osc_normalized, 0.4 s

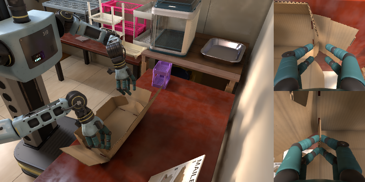R 520 -214 689, 47 -7 -88, 15 99 0, 0, tips 19 -5 129, 19 7 130, -19 4 130, -19 -5 131. L 501 107 735, 34 -5 -94, 15 99 0, 28, tips 18 22 131, 19 -22 131, -19 -22 131, -19 22 131. Base. Camera 796 -640 1352, -25 75 -61, 94 34 2

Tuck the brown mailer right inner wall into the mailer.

[-0.094, 0.035, -0.097, 0.000, 0.000, 0.000, 1.00, 0.000, 0.000, 0.000, 0.000, 0.000, 0.000, 0.000, 0.000, 0.000, 0.000, 0.000, 0.000, -0.002, 0.001, 0.002, 0.000, 0.000, 0.000, 0.51, 0.000, 0.000, 0.000, 0.000, 0.000, 0.000, 0.000, 0.000, 0.000, 0.000, 0.000, 0.000, 0.000, 0.000, 0.000]
